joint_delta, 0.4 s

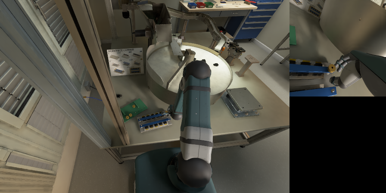R joints 13 56 127 -42 13, 496 -76 55, 6 13 -99, 92 -39 1, 28, tips 15 26 124, 25 71 125, 7 66 124. Torso joints 724. Base. Camera 15 167 919, 62 -5 -79, -8 -100 0

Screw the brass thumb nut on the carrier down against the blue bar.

R476491495517228502t500499500i499497500m500504501 B500500500
